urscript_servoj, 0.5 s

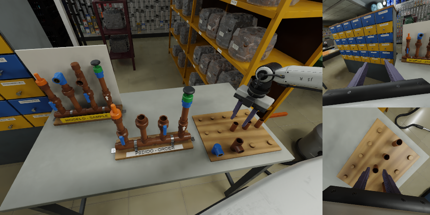R joints 101 83 -122 88 -87 68 78, 385 -548 90, 0 0 -100, -96 -27 0, 48. L joints -36 18 40 134 -140 31 -3, 416 485 244, 96 21 -21, 21 -98 0, 62. Torso joints 395. Base. Head -24 45. Camera 144 -33 606, 65 -29 -71, -41 -91 0
servoj([1.7593, 1.4517, -2.1371, 1.5285, -1.5254, 1.1893, 1.3626]) # right
rq_move(160) # right
servoj([-0.6309, 0.3210, 0.7017, 2.3329, -2.4371, 0.5351, -0.0513]) # left
rq_move(131) # left
set_torso([0.395])
set_base([0.000, 0.000, 0.0000])
set_head([-0.4173, 0.7863])

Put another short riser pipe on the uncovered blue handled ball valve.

servoj([1.6602, 1.3933, -2.1644, 1.4865, -1.5016, 1.0648, 1.3714]) # right
servoj([-0.6316, 0.3211, 0.7016, 2.3324, -2.4361, 0.5339, -0.0522]) # left
set_base([0.000, 0.000, -0.0003])
set_head([-0.4150, 0.7848])
